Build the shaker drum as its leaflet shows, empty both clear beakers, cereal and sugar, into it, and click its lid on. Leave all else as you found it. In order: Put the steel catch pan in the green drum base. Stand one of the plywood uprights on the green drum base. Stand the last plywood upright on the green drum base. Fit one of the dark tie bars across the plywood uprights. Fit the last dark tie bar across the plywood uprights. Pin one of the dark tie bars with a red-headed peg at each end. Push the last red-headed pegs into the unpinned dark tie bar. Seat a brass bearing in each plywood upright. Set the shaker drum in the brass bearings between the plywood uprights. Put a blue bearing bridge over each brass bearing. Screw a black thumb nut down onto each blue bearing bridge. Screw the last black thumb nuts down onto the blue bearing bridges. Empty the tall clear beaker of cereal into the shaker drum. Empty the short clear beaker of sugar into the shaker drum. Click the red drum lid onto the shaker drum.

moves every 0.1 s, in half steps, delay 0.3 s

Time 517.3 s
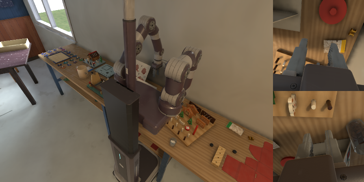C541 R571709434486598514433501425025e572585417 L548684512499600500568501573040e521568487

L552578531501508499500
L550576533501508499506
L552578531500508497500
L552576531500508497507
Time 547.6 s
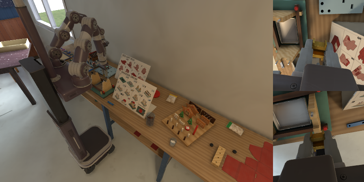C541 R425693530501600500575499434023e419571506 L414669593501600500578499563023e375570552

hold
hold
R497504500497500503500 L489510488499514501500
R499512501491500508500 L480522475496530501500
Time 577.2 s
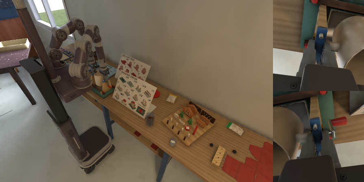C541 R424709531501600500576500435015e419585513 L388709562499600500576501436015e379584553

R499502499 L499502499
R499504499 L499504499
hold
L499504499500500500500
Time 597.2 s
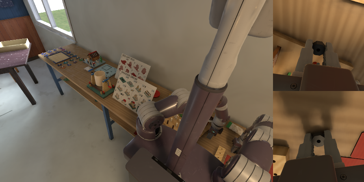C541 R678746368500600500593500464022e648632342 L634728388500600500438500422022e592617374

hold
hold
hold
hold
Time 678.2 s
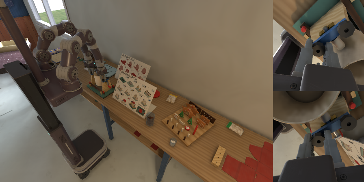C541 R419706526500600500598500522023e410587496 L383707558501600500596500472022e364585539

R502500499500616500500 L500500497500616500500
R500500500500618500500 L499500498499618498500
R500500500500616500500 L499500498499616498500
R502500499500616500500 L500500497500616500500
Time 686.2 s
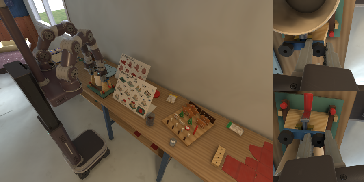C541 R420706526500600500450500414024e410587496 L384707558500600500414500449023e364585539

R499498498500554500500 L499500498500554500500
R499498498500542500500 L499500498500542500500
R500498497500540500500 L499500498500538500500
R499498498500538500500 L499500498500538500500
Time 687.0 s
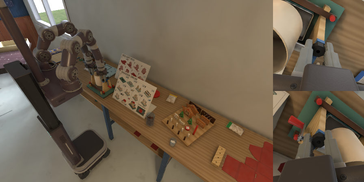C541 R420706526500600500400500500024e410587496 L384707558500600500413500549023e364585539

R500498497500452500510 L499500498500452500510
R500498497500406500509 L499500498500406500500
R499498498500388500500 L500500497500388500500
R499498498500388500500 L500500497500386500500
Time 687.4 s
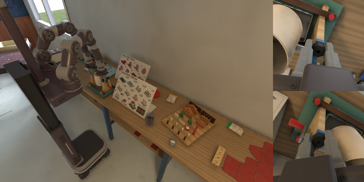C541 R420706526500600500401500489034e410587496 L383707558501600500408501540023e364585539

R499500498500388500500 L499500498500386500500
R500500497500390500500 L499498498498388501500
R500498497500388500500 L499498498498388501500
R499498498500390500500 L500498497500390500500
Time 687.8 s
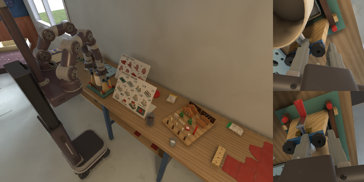C541 R420706526500600500434500425033e410587496 L384707558501600500405501468033e364585539

R499498498498388501500 L500498497501386502500
R499498498498388501500 L499498498498386501500
R500498497500388500500 L499498498500390500500
R499498498501388502500 L499498498500390500500
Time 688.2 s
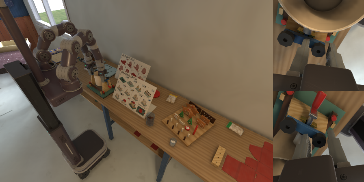C541 R420706526500600500523500403033e410587496 L384707558501600500472500404033e365585539

R499498498500388500500 L500498497500388500500
R499500498500390500500 L500498497498388501500
R499500498500388500500 L500498497498388501500
R500498497500390500500 L499498498500388500500
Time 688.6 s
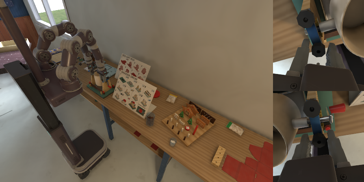C541 R420706526500600500588500452033e410587496 L384707558501600500553500415033e364585539

R499498498500388500500 L497498497501388502500
R499498498500386500500 L497498497500388500500
R497498497500388500500 L500500497500388500500
R499498496500390500500 L499498498500390500500
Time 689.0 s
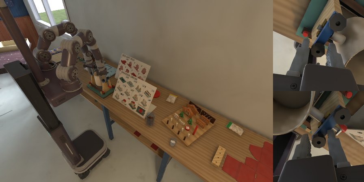C541 R420707526500600500594500534033e410587496 L384707558500600500599500484033e365585539

R500498497500390500500 L499498498500390500500
R500498497500388500500 L499498498500388500500
R499498498500390500500e501500502 L500498497500390500500e496504495
R499498498500388500500 L500498497500388500500
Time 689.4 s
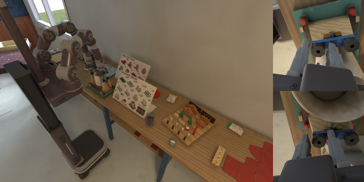C541 R419706526500600500536500593033e410587496 L384707558501600500577500564033e365585540

R500498497500388500500 L497498497498388501500
R500498497500398500500 L499498498500396500500
R499500498500436500500 L502498499501434502500
R499500498500476500500
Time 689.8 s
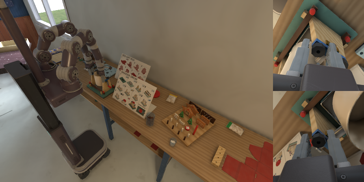C541 R419706526500600500455500589033e410587496 L383707557501600499504501600033e364585539

L499498498500498500500
hold
hold
R499498498500548500484 L500498497502546499483
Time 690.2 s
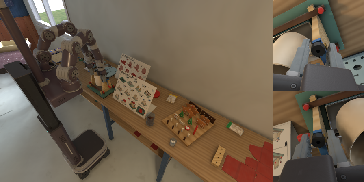C541 R419707526501600500431501572033e410587496 L384707558500600500475500597033e364585539

R499498498500594500500 L500498497502594499500
R500498497502612499500 L499498498500612500500
R500498497502610499500 L499498498500610500500
R499498498500610500500 L499498498500610500492
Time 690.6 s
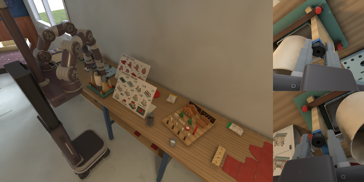C541 R419706526500600500460501592023e410587496 L384707557501600500510500600024e364585539

R499498498500612500493 L499498498500612500500
R499498498500612500504 L499500498499612498500
R499498498500610500500 L499500498500610500500
R499498498500610500500 L500500497500610500500
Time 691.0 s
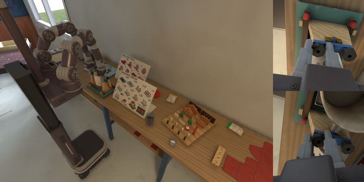C541 R419706526500600500542500591022e410587496 L384707558500600500581500559024e364585539

R499498498500612500500 L500500497500612500500
R502498499500612500500 L499500498499612498500
R502500499500612500500 L499500498499612498500
R500500500500612500500 L499500498500612500500
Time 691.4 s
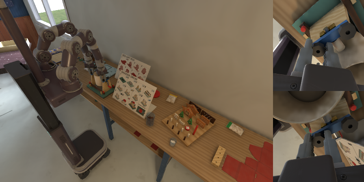C541 R419707526500600500596500529023e410587496 L384707558500600500598500479024e364586539

R500500497499612498500 L500500497500612500500
R502500499500610500500 L500500497500610500500
R502500499500610500500 L499500498500612500500
R500500497499610498500 L499500498499610498500
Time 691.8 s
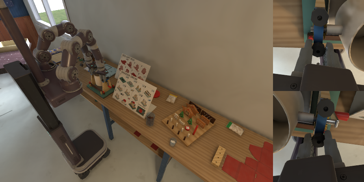C541 R419707526500600500590500456023e410588496 L384707558500600500557500418024e364586539

R500500497499606498500 L499500498499606498500
R499498498500486500500 L499498498500486500500
hold
L502498499501476502504
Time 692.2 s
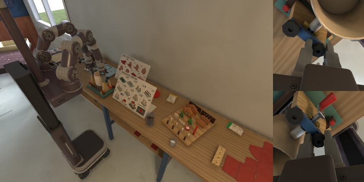C541 R420707526500600500518500402022e410588496 L383707558501600499468500405023e364586539

hold
hold
R500498497500548500500 L499498498502550499500
R500498497500590500500 L499498498502590499500
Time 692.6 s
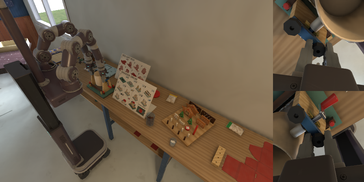C541 R419707526500600500542500409022e410588496 L384707558500600500493500400022e364586539

R500498497500566500500 L500498500500566500500
R500498497500522500500 L500498500500524500500
hold
hold
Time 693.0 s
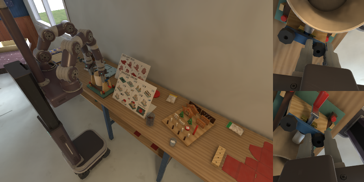C541 R420707526500600500501500400022e410587496 L384707558500600500453500412022e364586539

R499498498499544498500 L499498498500546500500
R499500498499590498500 L500498497502590499500
R500500497500604500500 L500498497502604499500
R499498498500482500500 L499498498500482500500
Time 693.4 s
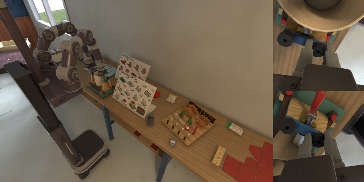C541 R420707526500600500486500401023e410587496 L383707558500600499440500420022e364586539

hold
hold
hold
hold
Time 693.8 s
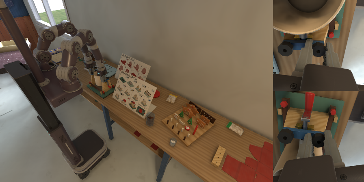C541 R419707526500600500474500403022e410587496 L383707558500600500431500428023e364586539

R500498497500550500500 L499498498500548500500
R500498497500590500500 L499498498500590500500
R500498497500566500500 L500498497500568500500
R499498498500526500500 L500498497500526500500
hold
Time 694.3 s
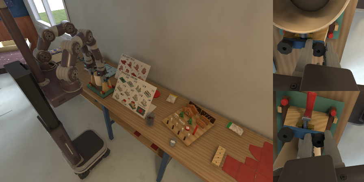C541 R419707526500600500452500412023e410587496 L383707558500600500416500446023e364586539

hold
R500498497500502500511 L499498498500502500510
L499498498500502500509
hold
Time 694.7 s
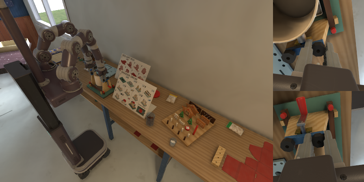C541 R419707526500600500436500423022e410588496 L384707558500600500407500463024e364586539

hold
hold
hold
hold
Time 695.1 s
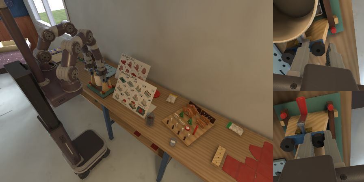C541 R420707526500600500435500424034e410587496 L383707558500600500407500464033e364586539

hold
R499476498 L500480497
R502454493502500499503 L500460497
R520448465 L497458497
R542452435500500500505 L497466497
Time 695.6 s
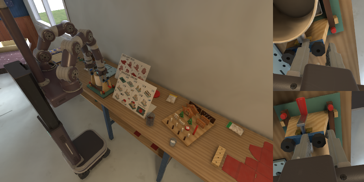C541 R420705526500600500435500424033e410586495 L384706558500600500407500464033e363584539

R558462417 L500480497
R562474410498502501503
R564482409498506501500 L502498499
R561488408499512498503
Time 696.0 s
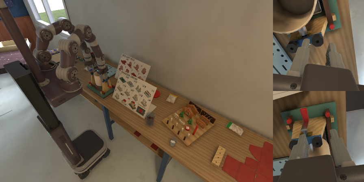C541 R426696517500600501435501424041e412578488 L383699558500600500407500464033e361580537

R561492405499516498500
R563494404499520498503
R563498404497522500500
R564500406497522500500
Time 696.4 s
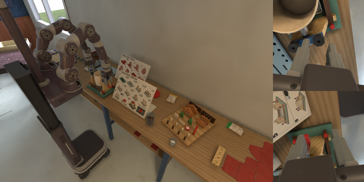C541 R439692497500600501430501428047e421572476 L384699558500600499407500464033e361579536

R564500406499524498500
R564498406497522497505
R563498404497520497500
R561500405499518498503
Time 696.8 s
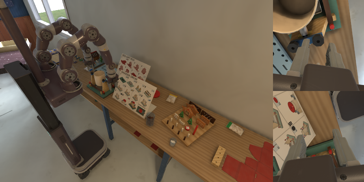C541 R455692474499600501418500442050e433570460 L384699558500600500407500464033e361579536

R563500407497518500500
R564500406497516500503
R561500406499514498500
R563500404499514498500
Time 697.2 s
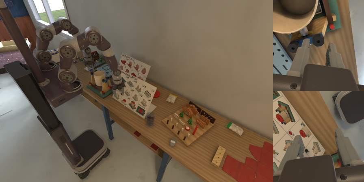C541 R467692457500600501412500453058e439571450 L384699558500600500407500464033e361579536

R563500404496514498500
R561500408496510495508
R553506433495486485500
R540512461492460472504
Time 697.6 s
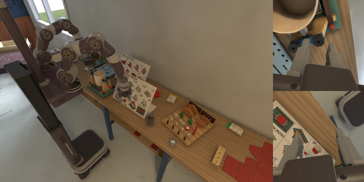C541 R483692434499600501407500465061e447576434 L384699557500600500407500464033e361579536

R530514482487446466500
R523514490484442466505
R519514494482446470500
R519512497481450472500
